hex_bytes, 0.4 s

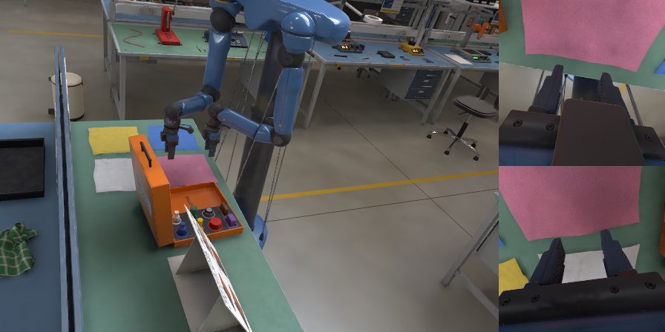R -182 1062 1561, 0 100 1, 38 0 -92, 50. L 2 1063 1636, 0 100 0, -38 0 93, 51. Base. Camera 1978, 11 56 82, 98 -18 0

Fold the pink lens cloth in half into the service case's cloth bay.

7B4792AEF7F685781C76D84685FAF881279280E75B800800800
